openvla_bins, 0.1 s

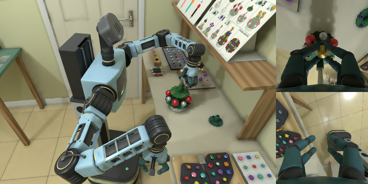R 58 280 690, 0 76 65, -98 -12 14, 32, tips 19 -24 131, 19 24 131, -19 23 131, -19 -24 131. L 283 -38 1064, -7 80 60, 47 55 -69, 11, tips 19 15 129, 19 -13 129, -19 -11 128, -19 13 129. Base. Camera 1601, 0 -76 -65

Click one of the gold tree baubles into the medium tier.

128 128 128 128 128 128 72 128 128 128 128 128 128 128 128 128 128 128 128 128 129 128 128 128 128 0 128 130 128 128 126 129 128 126 129 128 130 129 128 128 128
